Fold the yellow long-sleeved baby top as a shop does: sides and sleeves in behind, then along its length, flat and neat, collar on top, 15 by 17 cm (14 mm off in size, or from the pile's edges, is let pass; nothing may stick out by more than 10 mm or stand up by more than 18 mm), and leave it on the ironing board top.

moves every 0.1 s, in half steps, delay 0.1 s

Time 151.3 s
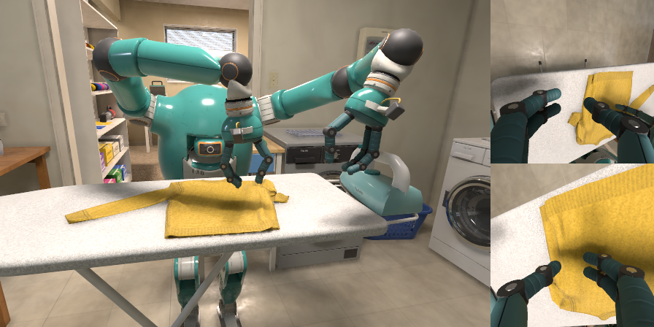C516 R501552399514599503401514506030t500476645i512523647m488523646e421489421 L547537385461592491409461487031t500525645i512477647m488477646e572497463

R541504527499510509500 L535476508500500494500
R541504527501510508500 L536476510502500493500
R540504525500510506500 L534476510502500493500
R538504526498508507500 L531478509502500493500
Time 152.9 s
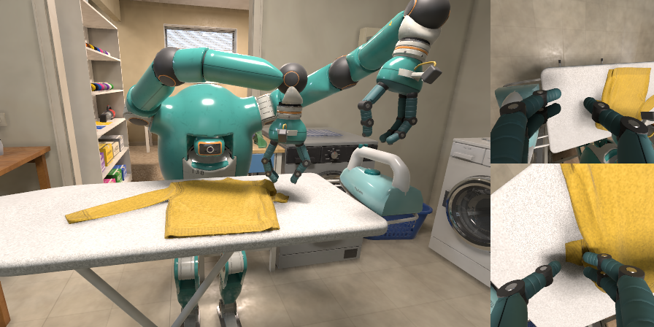C516 R523556414500600500403500525030t500476645i512523647m488523646e451491433 L567524391475597494404474486031t500525645i512477647m488477646e570491464

R503520501501502504500t500512496i500491497m500491497
R504520500501502504500t500502500i500498500m500498500
R504520500500504506500t500509497i500493498m500493498
R503522501500504506500t500497502i500502502m500502502
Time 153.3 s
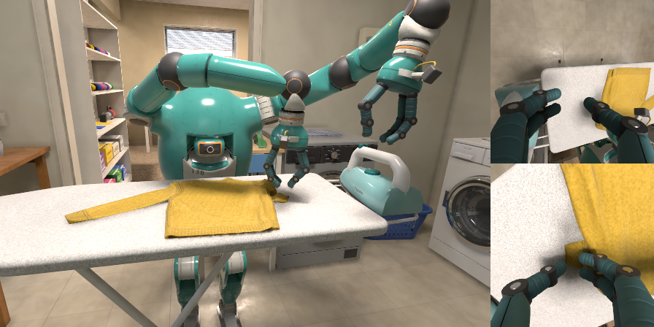C516 R523560414497600501404496526017t500483644i512517645m488517645e453494433 L566524391475597494404474486031t500525645i512477647m488477646e570491464

R503522501501502504500t500504500i500497500m500497500
R502520499t500495503i500503502m500503502
R502518499501500502500i500502501m500502501
R500516500t500496501
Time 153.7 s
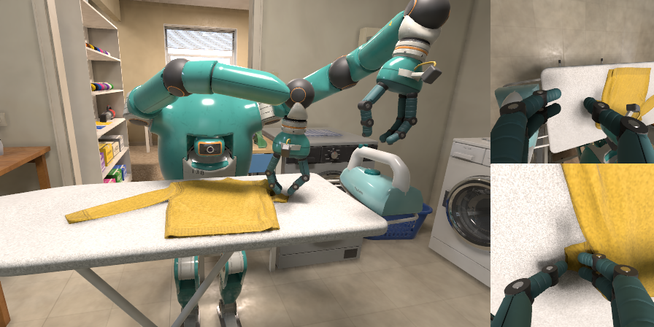C516 R524564414494600502404494528016t500483645i512516646m488517646e456498434 L566524391475597494404474486031t500525645i512477647m488477646e570491464

R500514500t500498500
R500512500
R500512500
R500510500
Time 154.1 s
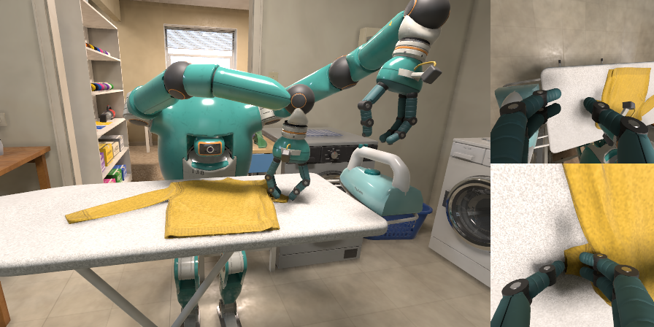C516 R524567414493600502404493528020t500480646i512518647m488518647e457499434 L566524391475597494404474486031t500525645i512477647m488477646e570491464

R500508500
hold
R498508501
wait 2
Rt500504501i500495500m500495500
R500508500
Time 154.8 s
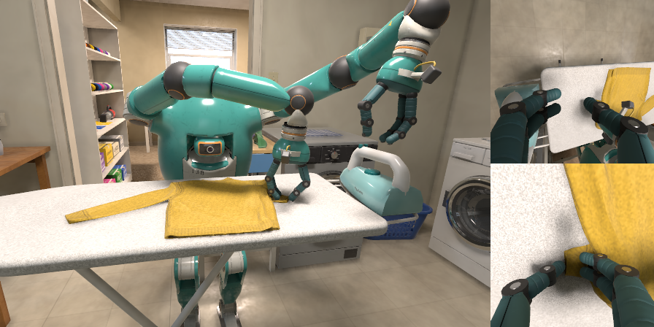C516 R524568414494600502404494528020t500481645i512518647m488518647e457500434 L566524391475597494404474486031t500525645i512477647m488477646e570491464

Ri500494500m500495500
Rt500505500i500494500m500494500
Rt500506500i500494500m500494500
Ri500494500m500494500
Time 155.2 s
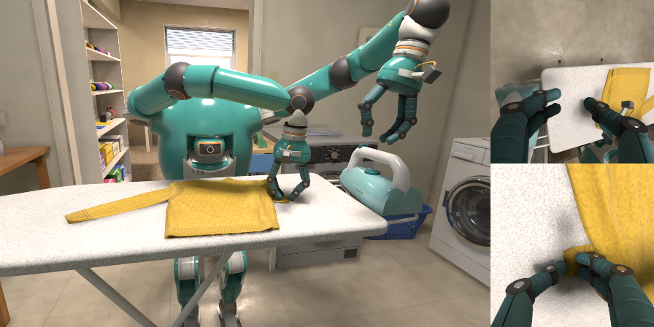C516 R524567414494600502404494528011t500485646i512512647m488513647e457500434 L567524391475597494404474486031t500525645i512477647m488477646e570491464

Rt500505500i500494500m500494500
Rt500505500i500493500m500494500
Rt500506500i500496499m500493499
Rt500506500i500499499m500493499
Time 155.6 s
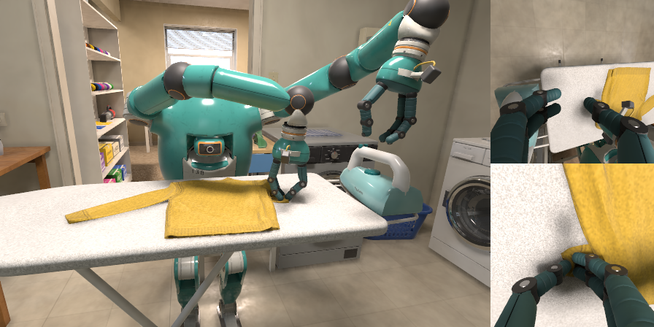C516 R524567414494600502404493528001t500490646i512508648m488508647e457500434 L566524391475597494404474486031t500525645i512477647m488477646e570491464

Rt500506499m500497499
Rt500507497i500493498m500493497
Rt500516491i500484494m500484493
Rt500524485i500477489m500477488
Rt500526482i500476487m500475486
R504508500t500525483m500476487
hold
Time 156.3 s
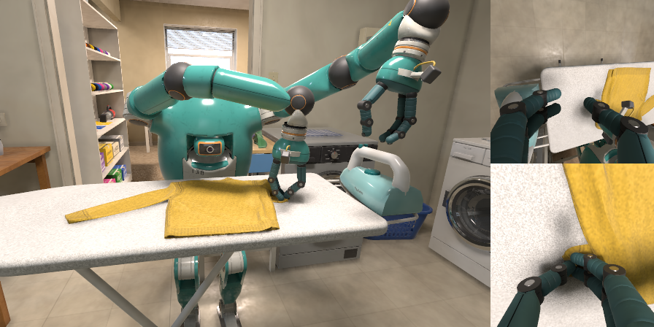C516 R524568414493600502404493528000t500496645i512505647m488506647e457500434 L566524391475597494404474486031t500525645i512477647m488477646e570491464

R506506500
hold
hold
R504506499
hold
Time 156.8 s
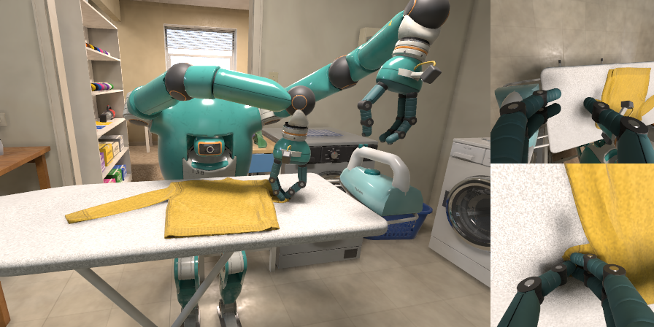C516 R524568414493600502404493528000t500496645i512505647m488505647e457500434 L566524391475597494404474486031t500525645i512477647m488477646e570491464

R504506499
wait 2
R506502500499500498500
R511498500499500496500
R513496499498500494500
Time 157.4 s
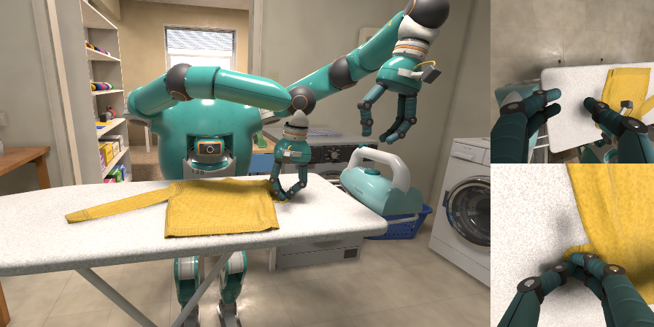C516 R525567414494600502404493528000t500496645i512505647m488505647e458500434 L566524391475597494404474486031t500525645i512477647m488477646e570491464

R515492499497500493500
R516490498496500491500
R518492497498500490500
R520494497502500489500
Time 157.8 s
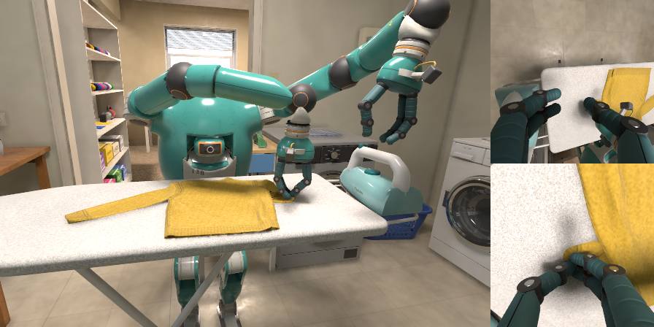C516 R528566414499600500404499528000t500496645i512505647m488505647e458499435 L567524391475597494404474486031t500525645i512477647m488477646e570491464

R522496496502500489500
R526496496501500487500
R528496496503500486500
R528498496503500486500
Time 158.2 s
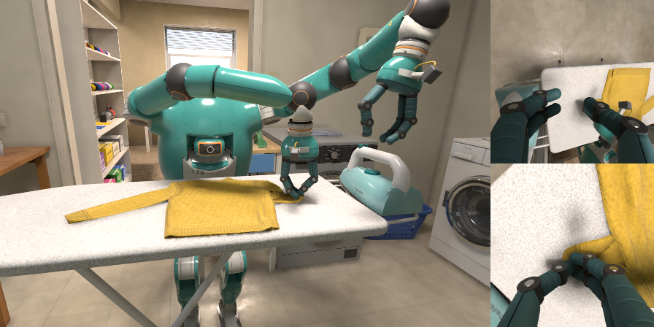C516 R533565413507600501404507528000t500496645i512505647m488505647e458500434 L566524391475597494404474486031t500525645i512477647m488477646e570491464

R528498494502500484500
R528498494502500484500
R525498493503500486500
R524500495504500488500
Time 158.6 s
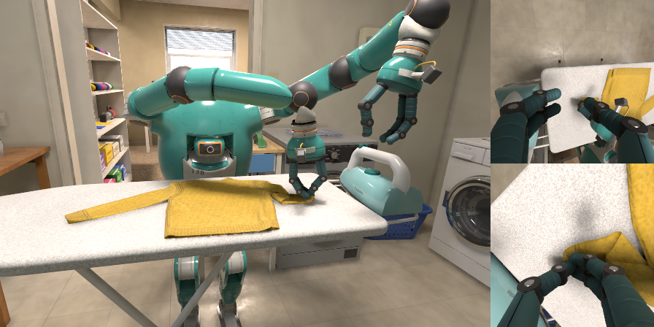C516 R539564412518598503405517528000t500496645i512505647m488505647e458503434 L567524391475597494404474486031t500525645i512477647m488477646e570491464

R520502497502502489500
R512502498
hold
hold
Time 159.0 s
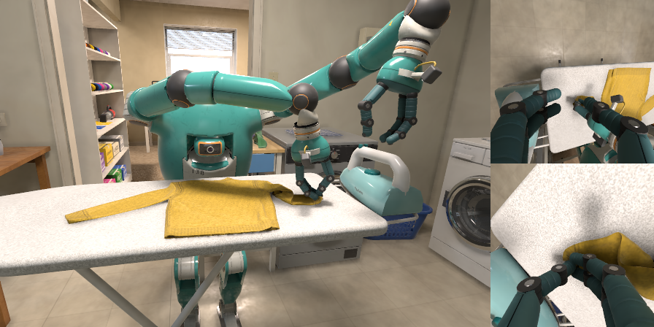C516 R543564411525597504407523529000t500496645i512505647m488505647e458504433 L567524391475597494404474486031t500525645i512477647m488477646e570491464

hold
R506500500501500497500
R513500499502500493500
R518500497503498490500
R520500497502500489500
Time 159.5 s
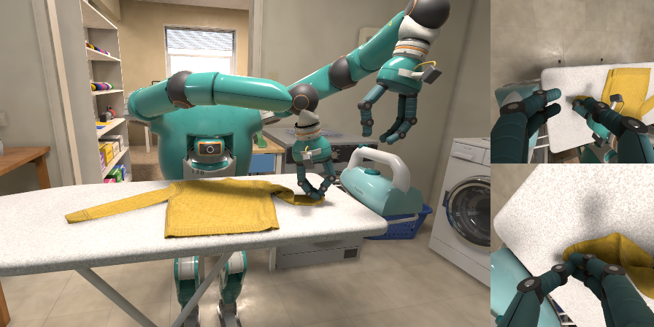C516 R545564411528596505408525529000t500496645i512505647m488505647e459505433 L567524391475597494404474486031t500525645i512477647m488477646e570491464

R522500496501500487500
R524500495503500486500
R524500495503500486500
R526500496502500484500
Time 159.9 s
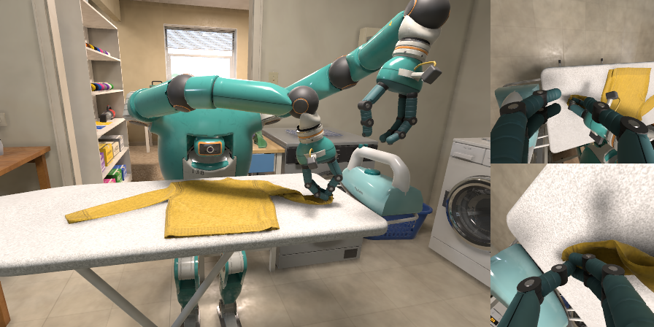C516 R550564410536593507410533529000t500497644i512504646m488505647e459508433 L566524391475597494404474486031t500525645i512477647m488477646e570491464

R526498494502500484500
R524500495503500486500
R522500496501500487500
R522500496502500489500
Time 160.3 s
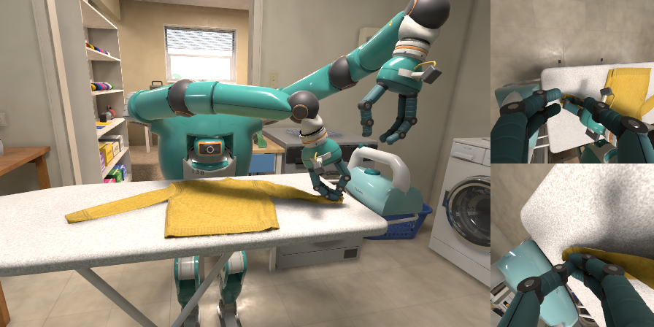C516 R555564409545589509414541530000t500497644i512504646m488505647e459511433 L566524391475597494404474486031t500525645i512477647m488477646e570491464

R518500497502500489500
R515502501503500490500
R507500497
R504500499
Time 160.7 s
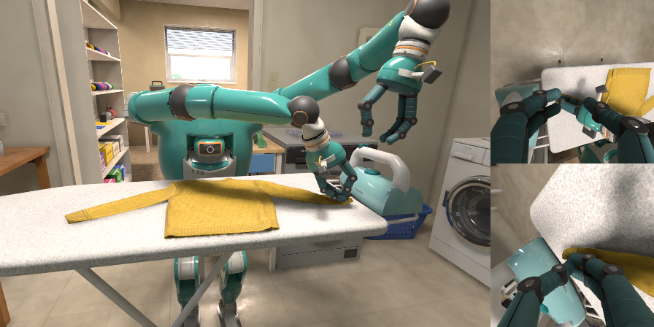C516 R559564408553584510418548531000t500497644i512504646m488505647e460513433 L567524391475597494404474486031t500525645i512477647m488477646e570491464

hold
hold
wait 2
R496494500499500503500 Li500501500
R489486498497498508500 Lt500493498i500506498m500505499
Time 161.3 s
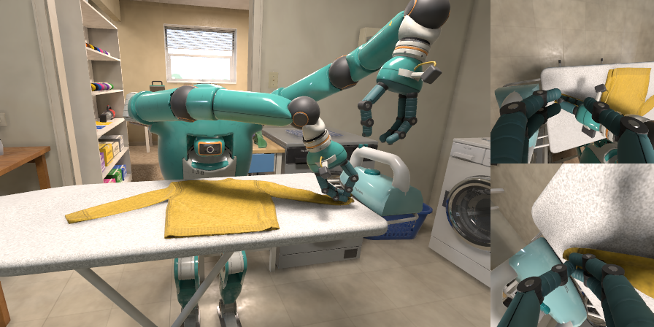C516 R560564408554584510418549531000t500497644i512504646m488505647e460514433 L566524391475597494404474486031t500525645i512477647m488477646e570491464

R484480498497498508500 Lt500497500i500503500m500503500
R484480498497496508500 Lt500493499i500506499m500505499
R481480495495496510500 Lt500485495i500512497m500512497
R479480495495496510500 Lt500498500i500502500m500502500
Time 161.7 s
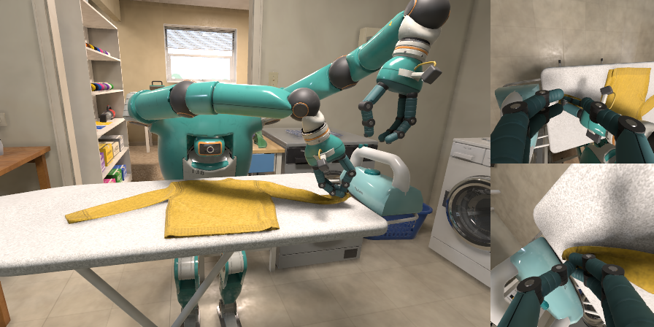C516 R557560408549587509415545529000t500497644i512503646m488505647e460511433 L567524391475597494404474486022t500520645i512481646m488480646e570491464

R476478494494494511500 Lt500506502i500495501m500497501
R474478493494494511500 L498500501i500493502m500494502
R473476496494492511500 L497500499
R470478494494492513500
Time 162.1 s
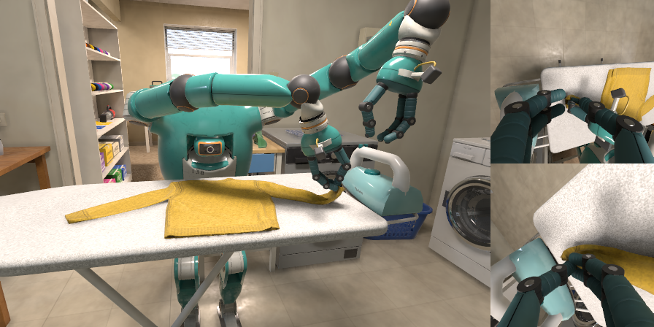C516 R552556406542591507411539523000t500497644i512503646m488505647e460506434 L566524391475597494404474486020t500519645i512482646m488482646e570491465

R467478493494490513500
R465476492494488513500i500480489 L498500501
R463476493494486513500
R463476493492484514500 L497500499
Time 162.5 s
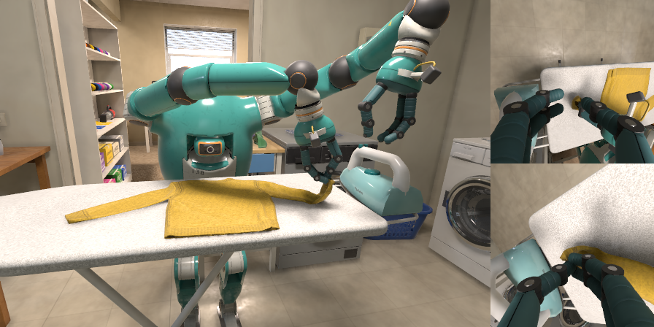C516 R544551405533594506406532515000t500497644i512503646m488505647e458502434 L566524391475597494404474486023t500521645i512480646m488481646e570491464

R460476492492482514500 L497500499
R456478491494482513500e480472499 L496500500
R453484490494480511500 L493502498
R453488490494480511500 L489504498
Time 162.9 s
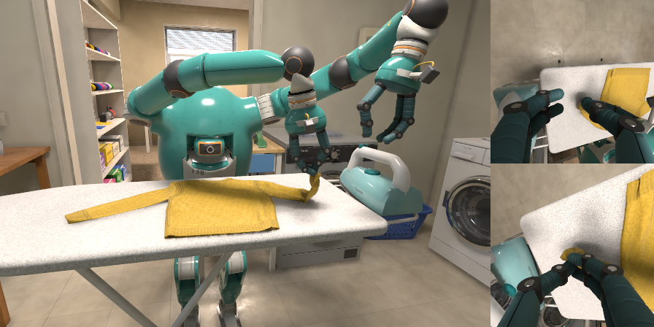C516 R536546403523597504403523502000t500497644i512502646m488505647e456497434 L565524391475597494404474486023t500521645i512480646m488481646e570491464

R451494491494480513500 L477510496
R450498492496480512500 L466514494502500499500
R447502490495478510500 L451522491
R444504489495476510500 L441528486e494500496
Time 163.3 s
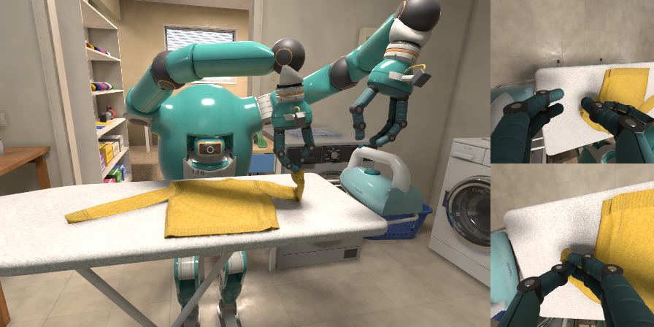C516 R525544401514599503402514486000t500497644i512502646m488505647e449493431 L561526390475597495404474486023t500521645i512480646m488481646e570491464

R444504489497478510500 L435532487501498502500
R443506490497478510500 L430534486503498501500
R445508491498480507500 L428538487
R447508490500482504500 L428538487
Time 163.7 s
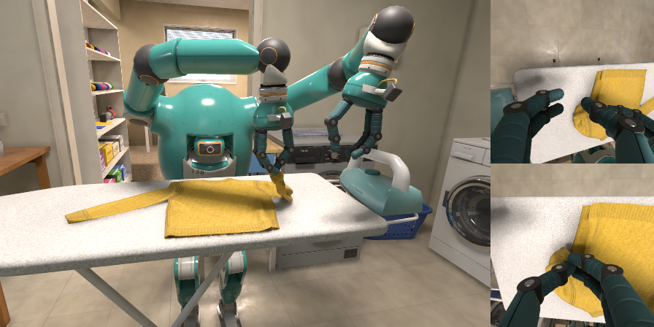C516 R513545399507600501405507469000t500497644i512502646m488505647e440490427 L547533387475597495405474485023t500521645i512480646m488481646e568492462

R450508492498482501500 L433536487
R452510493498484501500 L437536488
R453514495500486500500 L445534491
R455516494500486500500 L452534493
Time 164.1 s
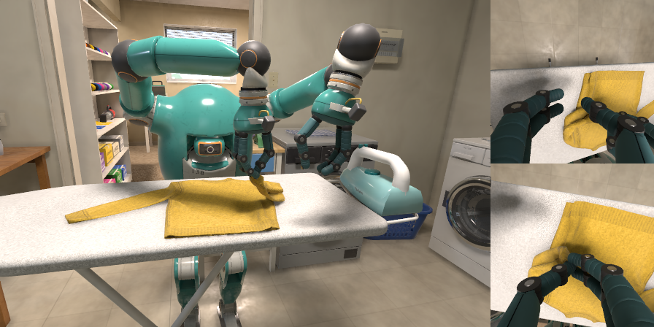C516 R502547397505600501410505457000t500497644i512502646m488505647e429489423 L533541384475597496404475485023t500521645i512480646m488481646e565494458

R457518493500486500500 L458534492e487506488
R459520494500488500500 L458536492e484506487
R461522494500490500500 L461534494
R464522495500490500500 L464534495
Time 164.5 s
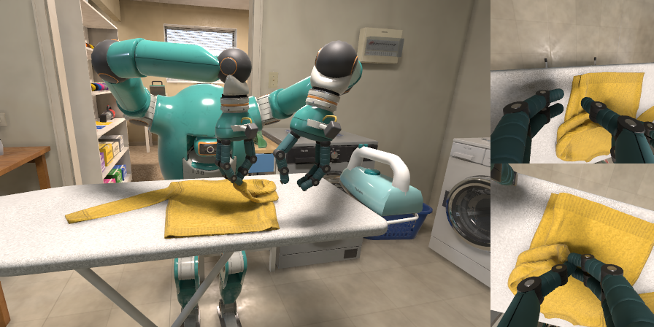C516 R492551396505600501414505449000t500497644i512502646m488505647e419490420 L523548382475597496404475485023t500521645i512480646m488481646e562496455

R466522496500490500500e466502496 L467534493
R468522495500492500500 L470534494
R471520496500492500500 L471532496
R473520496500494500500 L475530497
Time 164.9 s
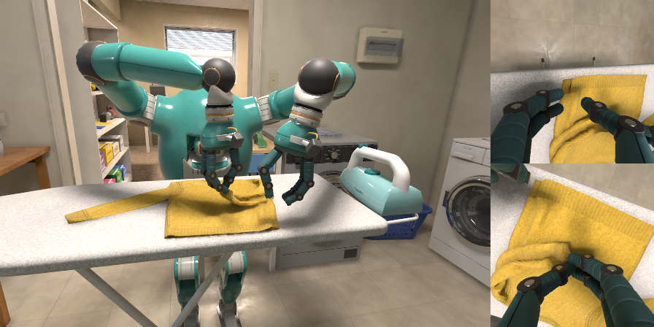C516 R485556395505600501418505443000t500497644i512502646m488505647e412491419 L515556381475597496404474485023t500521645i512480646m488481646e559499452

R475518497500494500500 L477528496
R480516497 L480524497
R489510500498498501500 L489514498
hold
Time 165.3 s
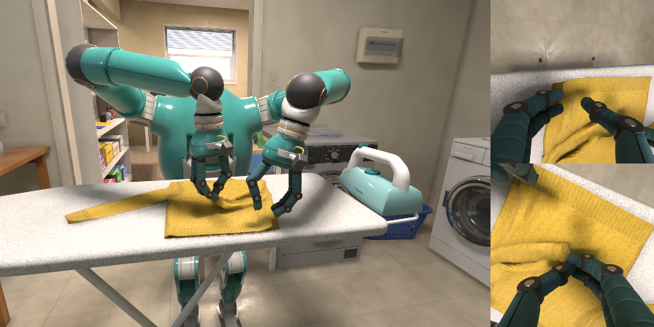C516 R480560394506600501420505440000t500497644i512502646m488505647e407493418 L510562380475597496404475485023t500521645i512480646m488481646e557501450

R500500500
hold
hold
hold
L500510500
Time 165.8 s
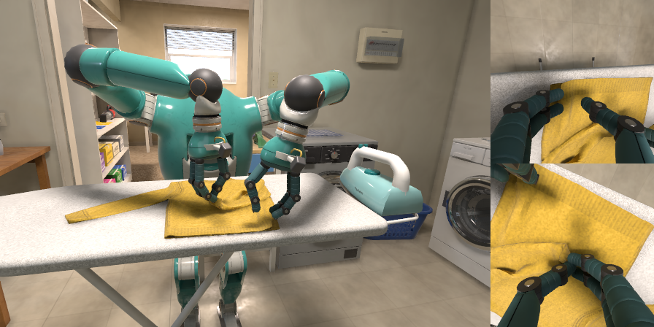C516 R479561394505600500420504440000t500497644i512502646m488505647e406493418 L510562380475597496404474485023t500521645i512480646m488481646e557502450

L500522500
L500524500
L500518500
L500512500500498500500
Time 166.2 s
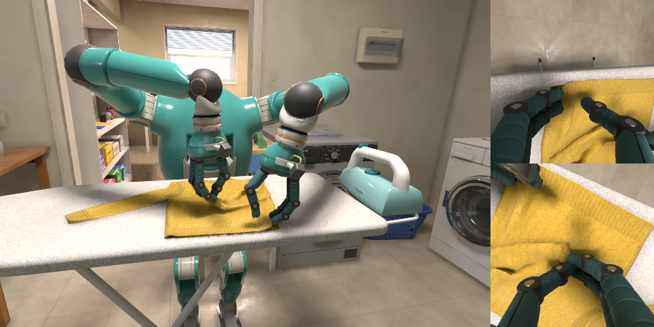C516 R479561394505600501420504440000t500497644i512502646m488505647e406493418 L510566380475597496405474485023t500521645i512480646m488481646e557503450

L500508500
L504504500
L509502501
L511502500
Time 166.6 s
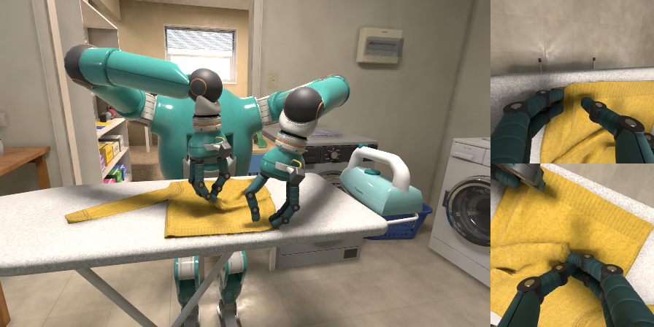C516 R479561394505600500420504440000t500497644i512502646m488505647e406493418 L510567380475597495405474484023t500521645i512480646m488481646e558504450

L508500499
L510500498
L511500500m500499500
L507496502
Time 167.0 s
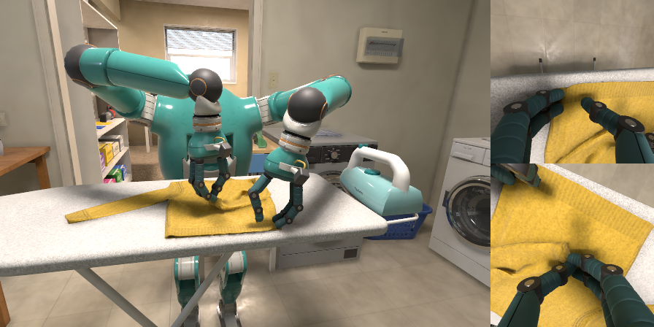C516 R479561394505600500420504440000t500497644i512502646m488505647e406493418 L512568380475597495405474484023t500521645i512481646m488481646e559504450

L503490501
L504488500502500493500
L511490500503500486500
L513494499502500484500
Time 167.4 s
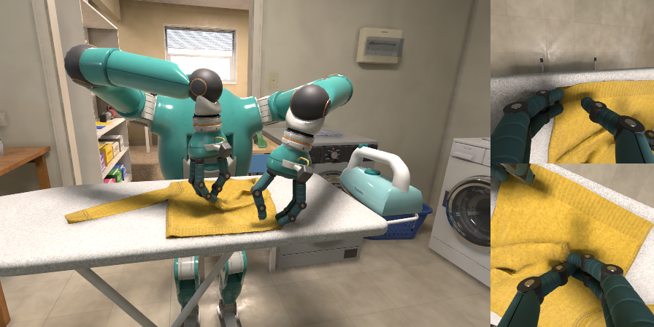C516 R479561394505600500420504440000t500497644i512502646m488505647e406493418 L514566380477597496404476484023t500521645i512481646m488480646e559503451

L513498499502500484500
L513504501504502481500
L513508501502500484500
L508506499500500489500
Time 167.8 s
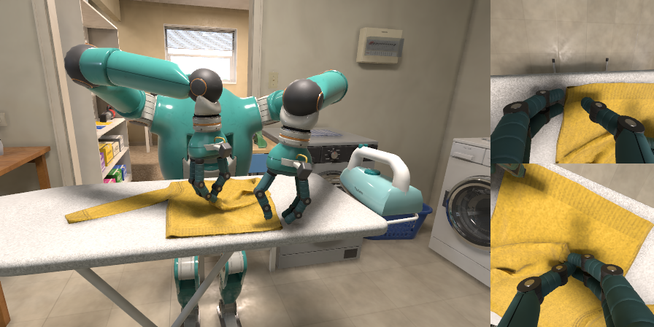C516 R479561394505600500420504440000t500497644i512502646m488505647e406493418 L517566381489599498402489484024t500521645i512480646m488480646e555501449

L502502499500500496500
hold
hold
L496508500
